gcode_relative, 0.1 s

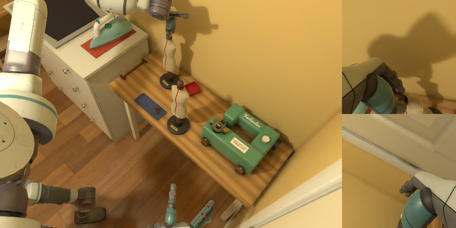R 640 -82 1023, 50 86 12, 86 -50 1, 119, tips 21 -14 152, 30 130 154, 6 130 155. L 638 655 1122, -1 0 -100, -22 -98 0, 18, tips 22 -39 153, 33 -76 154, 9 -78 155. Base. Camera 544 -291 1930, 6 52 -85, 99 -10 0

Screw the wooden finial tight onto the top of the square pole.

T2 G91 G1 X-0.2 Y-0.6 Z-0.5 A0.0 B-0.1 C-9.5 S3.1
